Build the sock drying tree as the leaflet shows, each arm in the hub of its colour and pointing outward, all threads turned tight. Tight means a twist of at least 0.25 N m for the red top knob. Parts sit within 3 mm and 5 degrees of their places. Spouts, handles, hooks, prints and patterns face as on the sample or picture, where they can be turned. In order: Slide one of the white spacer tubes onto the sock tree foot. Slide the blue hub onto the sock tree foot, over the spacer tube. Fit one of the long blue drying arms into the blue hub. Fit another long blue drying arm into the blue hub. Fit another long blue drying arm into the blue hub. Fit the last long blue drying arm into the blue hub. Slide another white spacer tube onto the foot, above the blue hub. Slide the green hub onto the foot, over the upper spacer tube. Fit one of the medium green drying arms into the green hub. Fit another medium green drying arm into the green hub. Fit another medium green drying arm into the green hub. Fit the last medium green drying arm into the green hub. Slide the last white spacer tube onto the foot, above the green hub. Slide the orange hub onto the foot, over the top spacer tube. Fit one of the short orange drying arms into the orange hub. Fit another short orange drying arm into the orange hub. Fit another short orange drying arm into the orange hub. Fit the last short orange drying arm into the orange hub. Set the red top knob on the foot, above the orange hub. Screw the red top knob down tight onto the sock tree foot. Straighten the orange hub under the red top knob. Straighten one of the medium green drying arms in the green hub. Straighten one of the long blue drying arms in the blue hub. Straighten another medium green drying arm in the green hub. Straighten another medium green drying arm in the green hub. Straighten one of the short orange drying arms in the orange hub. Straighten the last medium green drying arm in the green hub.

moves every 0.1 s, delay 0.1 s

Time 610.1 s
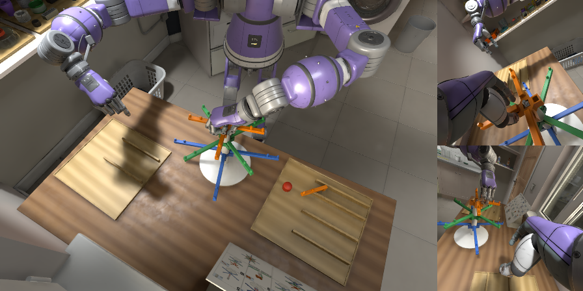C559 R425652374525596508563490423029t515516625i515577625m506543574r490540566e411623456 L503661358495600500599505484024t515473624i524434626m507434626r490459565e594611384

L509489489501495500500
L520493484500489500500e517490503
L531500481500483500500e529490506
L543510479500477500500e541493510
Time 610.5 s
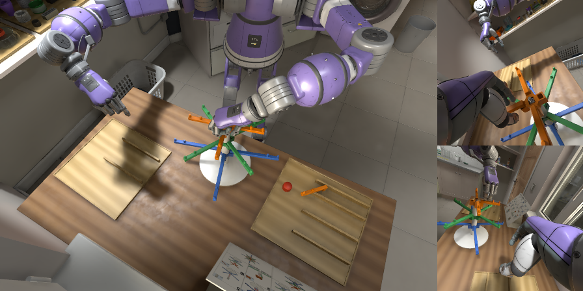C559 R425652374525596508563490423029t515516625i515577625m506543574r490540566e411623456 L507657354495600500600505491024t515473624i524434626m507434625r490459566e597609385

L550518480500473499500e544494513
L554525482500470499500
L553525484500469500500
L554528487500469500500
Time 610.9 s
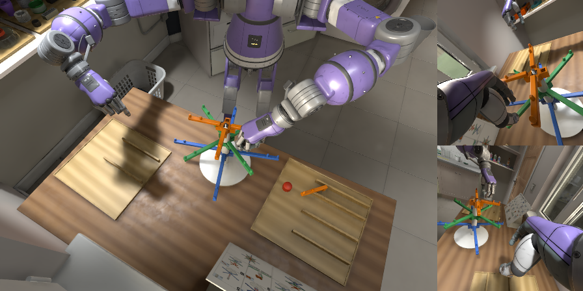C559 R425652374525596508563490423029t515516625i515577625m506543574r490540566e411623456 L526664346496600499596504528024t515473624i524434626m507434625r490459566e614606391

L554530489500469500500e531494518
L553531491500468499500e526499516
L553531492501467499500e526508516
L552532493501467500500e526518516
